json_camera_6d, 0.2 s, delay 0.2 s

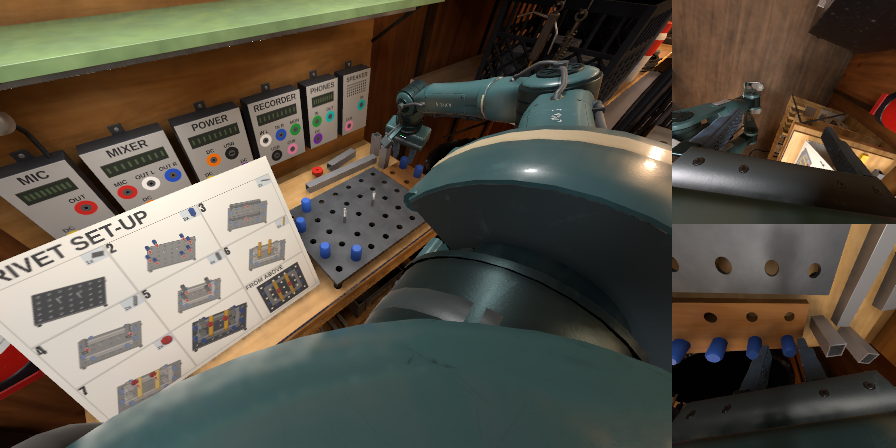R 204 -206 797, 12 41 90, -82 -47 32, 37. L -387 338 153, 0 66 75, -70 -54 47, 110. Base. Head -49 48. Camera 552, 0 -67 -74
{"right": {"position": [0.204, -0.206, 0.797], "rotation": [-0.559, 0.779, -0.284, -0.820, -0.471, 0.324], "gripper": 0.037}, "left": {"position": [-0.387, 0.338, 0.153], "rotation": [-0.711, 0.527, -0.465, -0.703, -0.537, 0.466], "gripper": 0.110}, "base": [0.000, 0.000, 0.000], "head": [-0.850, 0.840]}

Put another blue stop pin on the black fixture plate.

{"right": {"position": [0.217, -0.220, 0.819], "rotation": [-0.345, 0.880, -0.325, -0.929, -0.272, 0.249], "gripper": 0.037}, "left": {"position": [-0.387, 0.338, 0.153], "rotation": [-0.711, 0.527, -0.465, -0.703, -0.537, 0.466], "gripper": 0.110}, "base": [0.000, 0.000, 0.000], "head": [-0.849, 0.840]}
